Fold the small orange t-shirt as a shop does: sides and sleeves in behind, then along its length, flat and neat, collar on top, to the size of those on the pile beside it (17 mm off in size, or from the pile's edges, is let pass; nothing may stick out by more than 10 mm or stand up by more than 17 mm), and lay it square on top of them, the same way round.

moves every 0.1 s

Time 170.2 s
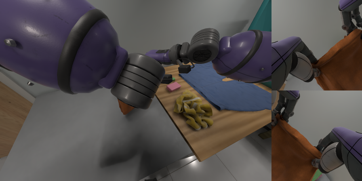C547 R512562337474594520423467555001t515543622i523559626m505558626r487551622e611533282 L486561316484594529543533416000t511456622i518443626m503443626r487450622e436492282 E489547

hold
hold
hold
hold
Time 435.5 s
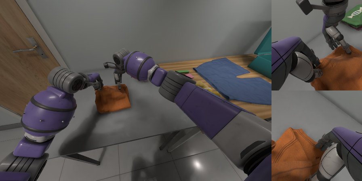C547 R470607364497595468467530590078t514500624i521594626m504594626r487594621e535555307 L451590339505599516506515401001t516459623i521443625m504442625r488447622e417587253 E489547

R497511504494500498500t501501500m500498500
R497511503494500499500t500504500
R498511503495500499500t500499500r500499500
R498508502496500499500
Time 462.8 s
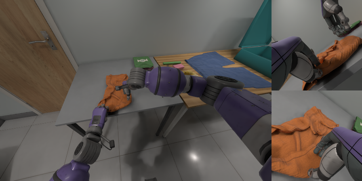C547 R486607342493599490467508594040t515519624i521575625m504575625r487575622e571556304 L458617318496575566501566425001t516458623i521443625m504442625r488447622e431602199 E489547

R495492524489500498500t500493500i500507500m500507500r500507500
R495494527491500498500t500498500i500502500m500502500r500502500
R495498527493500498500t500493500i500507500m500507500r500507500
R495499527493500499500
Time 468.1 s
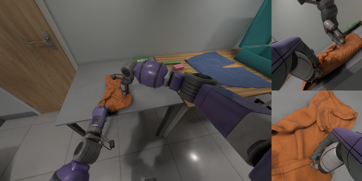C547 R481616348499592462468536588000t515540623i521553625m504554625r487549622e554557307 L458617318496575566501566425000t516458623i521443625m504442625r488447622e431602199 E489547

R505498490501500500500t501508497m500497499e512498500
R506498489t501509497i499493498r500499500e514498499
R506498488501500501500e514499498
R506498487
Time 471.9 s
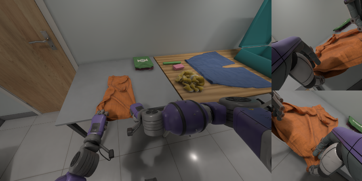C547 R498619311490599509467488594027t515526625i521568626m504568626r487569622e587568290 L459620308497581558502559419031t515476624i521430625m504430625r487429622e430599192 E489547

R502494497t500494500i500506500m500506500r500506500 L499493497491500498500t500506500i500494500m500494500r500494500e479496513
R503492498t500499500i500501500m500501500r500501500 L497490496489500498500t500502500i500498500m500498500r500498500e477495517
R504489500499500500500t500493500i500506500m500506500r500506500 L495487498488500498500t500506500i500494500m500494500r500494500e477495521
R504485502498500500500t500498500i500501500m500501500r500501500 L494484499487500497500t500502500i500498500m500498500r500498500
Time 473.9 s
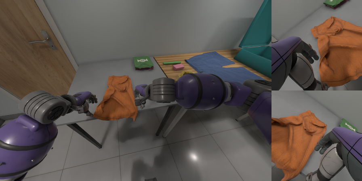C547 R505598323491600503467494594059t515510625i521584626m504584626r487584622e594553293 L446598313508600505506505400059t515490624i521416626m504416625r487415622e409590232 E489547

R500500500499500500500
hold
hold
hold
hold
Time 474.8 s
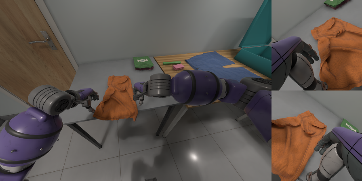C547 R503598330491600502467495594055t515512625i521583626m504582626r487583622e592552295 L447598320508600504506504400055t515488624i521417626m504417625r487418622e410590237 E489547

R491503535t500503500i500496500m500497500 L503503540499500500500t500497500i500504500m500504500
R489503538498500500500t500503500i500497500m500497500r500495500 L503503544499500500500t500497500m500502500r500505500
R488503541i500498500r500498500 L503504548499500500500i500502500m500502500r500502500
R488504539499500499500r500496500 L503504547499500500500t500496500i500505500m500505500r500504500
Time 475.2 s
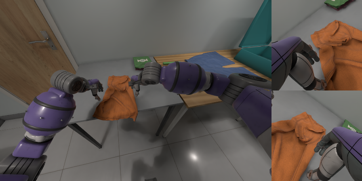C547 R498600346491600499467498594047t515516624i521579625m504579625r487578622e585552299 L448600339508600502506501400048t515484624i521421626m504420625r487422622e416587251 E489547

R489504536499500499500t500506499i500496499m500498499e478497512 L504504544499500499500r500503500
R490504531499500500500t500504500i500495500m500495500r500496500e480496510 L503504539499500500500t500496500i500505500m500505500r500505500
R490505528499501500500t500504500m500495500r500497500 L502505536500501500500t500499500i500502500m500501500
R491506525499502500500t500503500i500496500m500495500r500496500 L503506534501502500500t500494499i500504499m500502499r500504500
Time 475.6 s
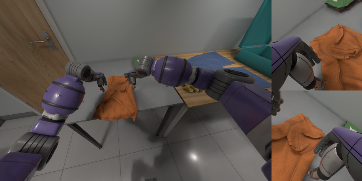C547 R494602359492600496467501595038t515521624i521574625m504574625r487573622e575551304 L449602356509600500505499400039t515480624i521427626m504425625r487427622e423581264 E489547

R491507524499503500500t500499500i500499500m500499500 L503508533501502500500t500497500i500503500m500504500
R491508523499503500500t500503500i500498500m500499500r500496500 L502508533501502500500m500501500r500503500
R491509522499503500500t500501500m500498500 L502510533500503500500m500501500
R491510521499503500500t500504500i500496500m500495500r500497500 L502511532501503500500t500497500i500504500m500505500r500503500
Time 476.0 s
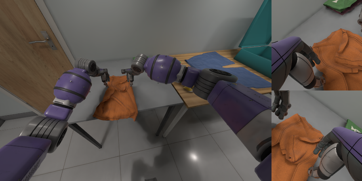C547 R490606369492600494472504596034t515523624i521572625m504572625r487569622e565553307 L451606370509600499500499400033t515477624i521430626m504428625r487430622e430574274 E489547

R492510518499503500500t500504500i500496500m500495500 L502511527501503500500t500496499i500503499m500502500
R493510516499503500500i500496500m500496500 L502510524t500498500i500502500r500502500
R495510512i500499500m500499500r500499500 L501510518501501500500m500499500
R497510508500501500500t500507498i500497499m500498499 L501510513501501500500t500497500i500502500m500502500
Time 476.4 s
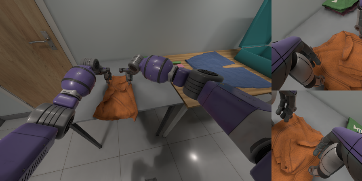C547 R487609375492599493474505597026t516526624i521568625m504567625r487568622e557554308 L451610379509600499498499400029t515474624i521432625m504430625r487432622e436567281 E489547

R499510504t500501500i500500501m500499500 L500511508t500499500i500501500m500502500
R498510502t500504499i500498500m500499500 L501511504t500498500i500502500m500501500
R499512501t500506499i500496499m500498500 L500512502t500494499i500504500m500501500
R500512501t500498501i500500499m500501500 L500512502t500499500i500501500
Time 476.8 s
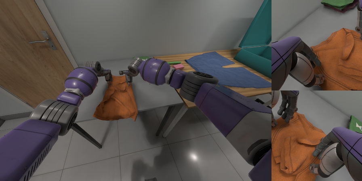C547 R487615376492599493475505597017t516533623i521564624m504565625r487567622e554556307 L451615381509600500497500400021t516470624i521436625m504432625r487433622e439565283 E489547

R500511501i500502500m500501500 L500511502t499502500i500498500m500502500
R499509501i500503501 L500509502
R499507500i500501501e497499501 L500507501
R500505500 L500505501
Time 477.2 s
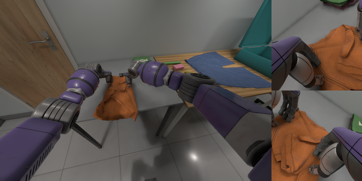C547 R487618376492599493475505597024t515528625i521567625m504567625r487567622e553557307 L451619382509600500497500400025t515473624i521433625m504433625r487433622e441564284 E489547

hold
hold
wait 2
B501500500
B509500500
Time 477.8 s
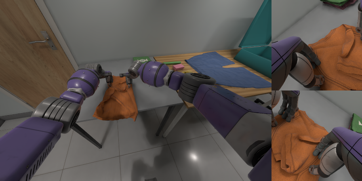C547 R487619377492599493475505597024t515527625i521567625m504567625r487567622e553557307 L451619382509600500497500400025t515473624i521433625m504433625r487433622e442563284 E489547

L500501500 B521500500
B529500501
B525500501
hold
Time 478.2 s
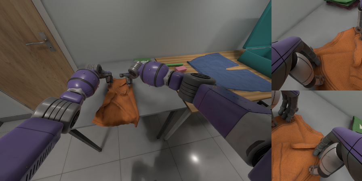C547 R487619376492599492475505597024t515527625i521567625m504567625r487567622e553557306 L452620382509600499497500400025t515473624i521433625m504433625r487433622e442563283 E489547

hold
hold
hold
hold
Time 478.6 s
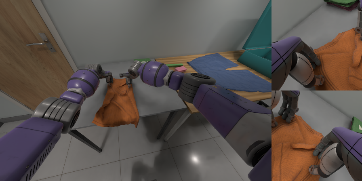C547 R487619377492599493475505597024t515527625i521567625m504567625r487567622e553557307 L452619382509600500497500400025t515473624i521433625m504434625r487433622e442563285 E489547

hold
hold
hold
hold
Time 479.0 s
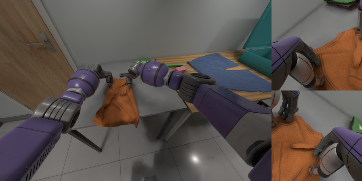C547 R487619377492599493475505597024t515527625i521567625m504567625r487567622e553557307 L451619382509600500497500400025t515473624i521433625m504434625r487433622e442563284 E489547

R500502500 L500502500
R500503500 L500502500
R500503500 L500503500
R500503500 L500502500
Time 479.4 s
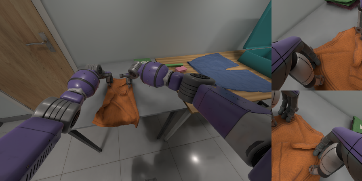C547 R487620377492599493475505597024t515527625i521567625m504567625r487567622e553557307 L451620382509600500497500400025t515473624i521433625m504434625r487433622e442563284 E489547

L500502500
hold
hold
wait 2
B502500500
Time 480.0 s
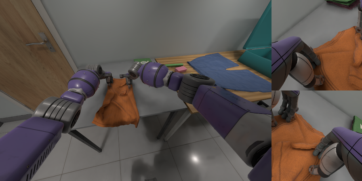C547 R487620376492599493475505597024t515527625i521567625m504567625r487567622e553557307 L451621382509600500497500400025t515473624i521433625m504434625r487433622e442563284 E489547

B504500500
Lm500499501 B506500500
B507501501
B509501501
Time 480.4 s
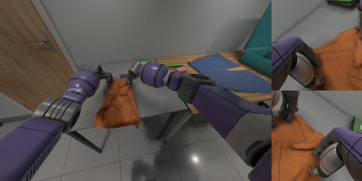C547 R487620376492599493475505597024t515527625i521567625m504567625r487567622e552557307 L451621382509600500497500400025t515473624i521433625m504434625r487433622e442563284 E489547

B510501501
B510500500
B509500500
B509500500
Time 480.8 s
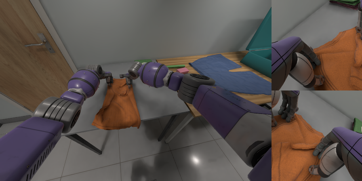C547 R487620376492599493475505597024t515527625i521567625m504567625r487567622e553557307 L451621382509600500497500400025t515473624i521433625m504434625r487433622e442563284 E489547

Lm500498500 B508501501
B506501501
B505500500
hold
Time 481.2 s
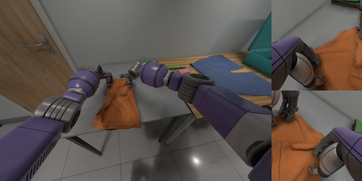C547 R487620376492599493475505597024t515527625i521567625m504567625r487567622e553557307 L452621382509600500497500400025t515473624i521433625m504433625r487433622e442563284 E489547

hold
hold
hold
hold
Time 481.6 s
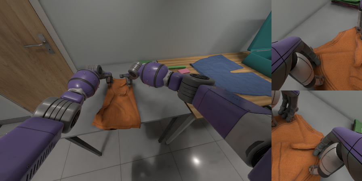C547 R487620376492599493475505597024t515527625i521567625m504567625r487567622e553557307 L451621382509600500497500400025t515473624i521433625m504433625r487433622e442563284 E489547

hold
R499500502 L500500500
R499500503 Lm500499501
R498500506
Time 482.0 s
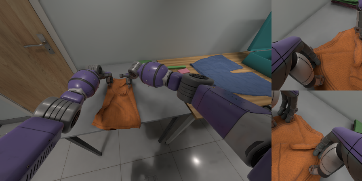C547 R487620377492599493475505597024t515527625i521567625m504567625r487567622e552557307 L451621382509600500497500400025t515473624i521433625m504433625r487433622e442563284 E489547

R497500508
R496500508
R497500508
R497500506
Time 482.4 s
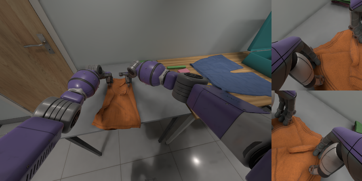C547 R485620380492599493475505597024t515527625i521567625m504567625r487567622e547557307 L451621382509600500497500400025t515473624i521433625m504433626r487433622e442563284 E489547

R498500505
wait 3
Lm501500500
hold
hold
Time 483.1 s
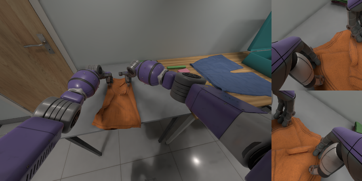C547 R485620382492599493475505597024t515527625i521567625m504567625r487567622e545556307 L451621382509600500497500400025t515473624i521433625m505433625r487433622e442563284 E489547

R500500500 L500500500m500499500
R500496500500499500500t500499500r500501500 L500496499m499499500
R500492499500498500500t500498500i500501500m500502501r500502500 L500492498500501500500t500501500i500499500m499498500r500499500
R500486498500497500500 L500486496500502500500
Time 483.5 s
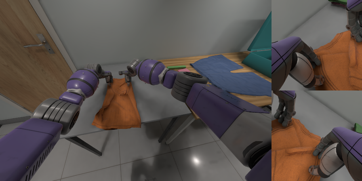C547 R485619381492599493474505596025t515527625i521567625m504567625r487568622e546556307 L451619382509600500497500400026t515473624i521433625m504432625r487433622e441564284 E489547

R500483498500496500500t500498500i500502500m500502500r500502500 L500483494500503500500t500502500i500498500r500498500
R500483498500496500500 L499483493500503500500m500499500
R500486497500496500500t500498500i500502500m500501500r500501500 L499484493500504500500t500502500i500498500m500498500r500498500
R499489496500496500500m500501500r500501500 L499487492500505500500r500498500
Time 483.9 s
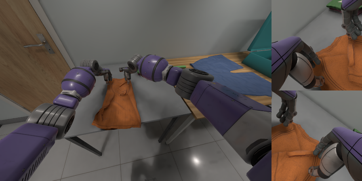C547 R485611380493599493467505594030t515524625i521569625m504569625r487570622e550553308 L451611379509600500491501400030t514476624i521430625m504430625r487430622e437567281 E489547

R499492496501496499500t500498500i500502500m500502500r500501500 L499490490500505500500t501503500i500498500m500498500r500497500
R499493495501495499500i500501500r500501500 L498491487500506501500
R499493494501495499500i500501500r500501500 L499492485500507501500t500503500i500497500m500498500r500498500
R498494494501495499500r500501500 L498492483500508501500i500498500
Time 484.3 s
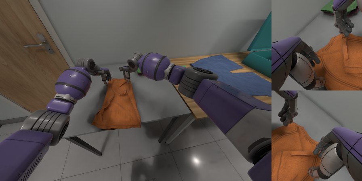C547 R484608378495600494461504592033t515523625i521571625m504571625r487571622e552552309 L451607373507600499482501402036t515479624i521428625m504428625r487427622e432570278 E489547

R498495493501495499500t500499500i500501500m500501500r500501500 L498493481500509501500t500502500i500497500m500497500r500498500
R498495492501496499500r500501500 L497493479500510501500t500502500m500498500
R498495492502495499500t500498500i500501500m500501500r500501500 L497493477500510501500t500503500i500498500m500497500r500497500
R497495492502495499500i500501500r500501500 L497493477500511501500
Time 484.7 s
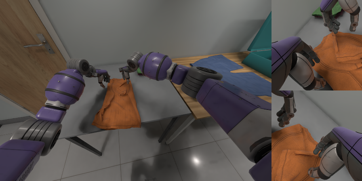C547 R483606375496600496454502589035t515522625i521572625m504572625r487572622e555552309 L449604363505600500468501405041t515481624i521425625m504425625r487425622e425575272 E489547

R497496492501495499500i500501500m500501500r500501500e506495501 L498494477500511501500t500503500i500498500m500498500r500497500
R497496491501495499500i500501500r500501500 L497495476500512502500
R497496491501494499500t500499500i500501500m500502500r500501500 L497496475500512502500t500502500i500497500m500498500r500498500
R497497492501494499500i500501500m500501500r500501500 L497497476500512501500t500502500
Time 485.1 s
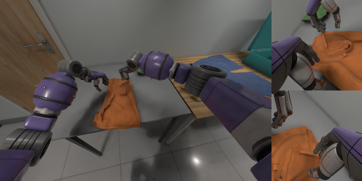C547 R482604371498600498447501585038t515521625i521573626m504573625r487574622e558550309 L448602353502600500452501413046t515484624i521423625m504423626r487422622e419577266 E489547

R498498492502495499500t500498500i500501500m500501500r500501500 L497497476500512501500t500502500i500498500m500498500r500498500
R498499492502495499500i500501500r500501500 L497498477500512501500m500498500
R498500492501495499500i500501500m500501500r500502500 L497498478500512501500t500502500i500498500m500498500r500498500
R498500493500494499500i500501500 L497500478500512501500
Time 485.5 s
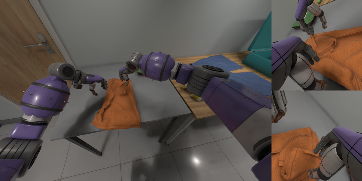C547 R481603368500600500441500581040t515519625i521574626m504574625r487575622e559550308 L447601343500600500437500423050t515486624i521421625m504420626r487420622e414579260 E489547

R498500493500494500500t500499500i500502500m500502500 L497501478500513500500t500502500i500498500m500498500r500498500
R497500493500493500500 L497503477499514500500
R498501493500493500500t500498500m500502500r500501500 L497503476500515500500t500502500i500498500m500498500r500498500
R498501493500493500500i500501500 L497504474500516500500
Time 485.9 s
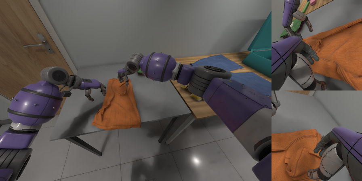C547 R481604365500600500433500574043t515518625i521576626m504576625r487576622e561551308 L445602333500600501421501438054t514488624i521419625m504418626r487418622e409580254 E489547

R497501492500493500500t500498500i500501500m500501500r500502500 L496505474499517500500t500502500i500498500m500498500r500498500
R497500492500492500500i500501500 L496505474499518500500
R498501492500492500500t501498500i500502500m500501500r500502500 L496505475499517500500t501502500i500498500m500498500r500498500
R498501493500493500500 L497506475499516500500
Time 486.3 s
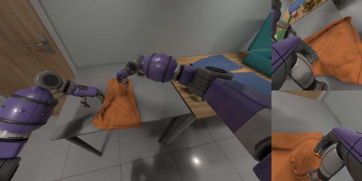C547 R479604361500600500425500566046t515516625i521578626m504577625r487578622e562551308 L444604321500600500408500460058t515489624i521417625m504416625r487416622e405580248 E489547

R498501494500493500500m500502500 L497506477500516500500t500502500i500498500r500498500
R498501494500494501500t500499500 L497505479500514500500m500499500
R498501494499494500500i500501500r500501500 L498504480499513500500
R499501495499495500500 L498504484499512500500t500501500
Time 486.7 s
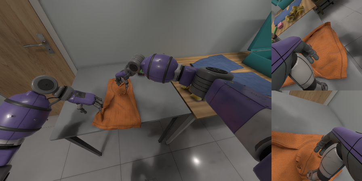C547 R479604359500600500420500559048t515515625i521578626m504579625r487579622e563551308 L443606313500600500402500478060t515491624i521415625m504416625r487415622e402580244 E489547

R499501496500496500500t500499500 L498504487500510499500
L498503491500507500500
R499500498500499500500 L499501494
R500500499500499500500 L500500497499501500500
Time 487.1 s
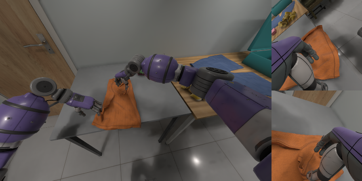C547 R478604358500600500417500556049t515514625i521579626m504579625r487579622e563552307 L442607309500600500401500489061t515491624i521415625m504415625r487415622e401579242 E489547

hold
hold
hold
R500502500500502500500 L500502500500501500500
R500505499500505501500r500501500 L499505500500502500500
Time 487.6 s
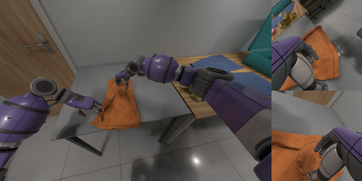C547 R478605358500600500418500557050t515514625i521579626m504579625r487579622e563552307 L442607309500600500401500490061t515491624i521415625m504415625r487415622e401579242 E489547

R501508498501509502500 L499508499499503499500
R502510498501513502500t500499500i500501500m500501500e506505496 L499511498499504499500t500498500r500501500
R502513497501516503500e505507496 L498514498499505499500t500499500i500501500m500501500
R503515496501517503500r500501500 L498515498499505499500t500498500i500502500m500502500r500502500
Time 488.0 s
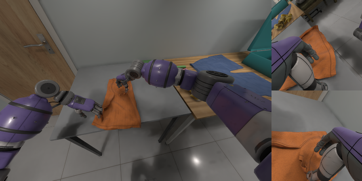C547 R479609357497600502429496570051t515514625i521580626m504580625r487580622e565555306 L441612308501600499400501495060t515490624i521415625m504415625r487415622e402580242 E489547

R503516496501517503500 L498515498498505498500t500495500i500503500
R503514497501518503500t500499500i500501500m500501500 L498515498498505499500t500498500
R502513497501516503500 L498514498498505499500
R502512497501514503500 L499512498499505499500
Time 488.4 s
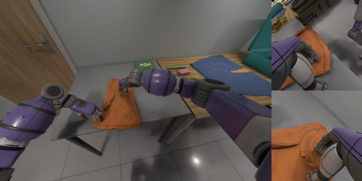C547 R480615355493600504449493586052t515513625i521580626m504581625r487581622e565561303 L441618307503600495400503503055t515488624i521418625m504417625r487417622e403581243 E489547

R501509498501511502500 L499508499499503499500
R501506498501507501500t500501500r500498500 L499506500499502500500t500498500i500502500m500503500r500503500
R500503499500503500500t500505500i500497500m501498500 L500503500500501500500t500496500m500501500r500507500
R500501500t500503500i500498500r500498500 L502501500t500498500m500502500r500502500
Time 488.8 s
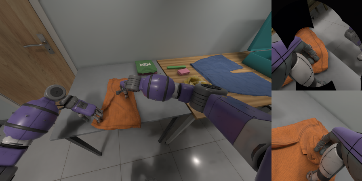C547 R480618355491599506459491591051t515514625i521580626m504580625r487580622e565565302 L441621307504600495400504507052t515486624i521419625m504419625r487420622e404582244 E489547

Rt500503500m500499500r500495500 L502500500500500499500t500498500i500501500r500505500
Rt500507499i500496499m500497499r500494500 L503500500t500495500i500504500m500503500r500504500
Rt500503500i500496500m500495500r500497500 L503500500t500496500i500505500m500505500r500503500
Rt500503500m500498500r500497500 L503500499500500499500i500502500m500502500r500503500
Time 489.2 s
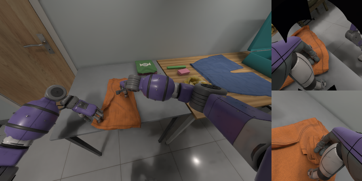C547 R480618355492599506459491591042t515520624i521576625m504578625r487575622e565565302 L441621307505600495400505507046t515483624i521422625m504421625r487424622e404582244 E489547

Rm500499500 L502500499t500493499i500504499m500503499r500504500
Rt500504500i500495500m500495500r500496500 L502501500500500499500t500497500i500505500m500505500
Rt500503500m500495500 L502501500500500498500t500497500
Rt500504500i500495500m500495500r500496500 L502500500t500498500i500504500m500504500r500503500
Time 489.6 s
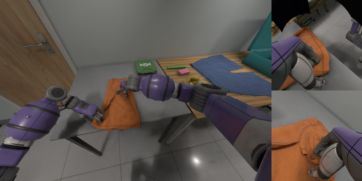C547 R480618355492599506459491591036t515522624i521572625m504573625r487571622e565565302 L443621307507600495400507507036t515478624i521427625m504426625r487428622e405582243 E489547

Rt500501500i500499500m499500500r500496500 L502500500500500498500t500497500i500504500m500505500
Rt500505499i500497500m500499500r500495500 L502500500500500498500t500500501i500501500m500501500r500505500
Rt500502500m500498500r500498500 L502500500499500497500t500496500i500503500m500501500r500504500
Rt500504500i500495500m500495500r500497500 L502499500499500497500t500497500i500504500m500504500r500504500
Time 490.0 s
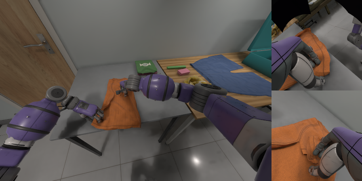C547 R480618355492599506459491591029t515526624i521569625m504571625r487566622e565565302 L444621307510599494401510507031t515476624i521431625m504430625r487432622e405583243 E489547

R500501501t500503500i500496500m500495500 L502500500500500496500t500495500i500505500m500505500
Rt500504500i500495500m500495500r500496500 L501500500500500496500t500496500i500505500m500505500r500504500
R499500500t500504500i500496500m500495500 L501500500500500495500t500496500i500504500m500505500
Rt500501500i500499500m500499500r500495500 L501500500500500494500t500496500i500505500m500505500r500504500
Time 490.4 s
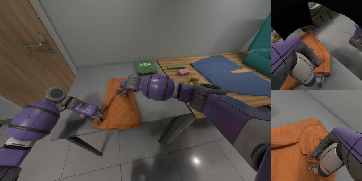C547 R480618355492599506459491591019t516530624i521563626m504565625r487563622e564565302 L444621307516599494402516507020t515471624i521436625m504435625r487437622e406583243 E489547

Rt500505499i500496499m500498500r500495500 L501500500500499493500t499496500m500505500
Rt499503500i500497500m500496500r500498500 L501500500499499493500t499496500
Rt500502500i500498500m500499500r500497500 L501500500500500495500t500496499i500502499r500506500
Rt500499501m500498500r500501500 Lt501492498i499505499m500503499r500506500
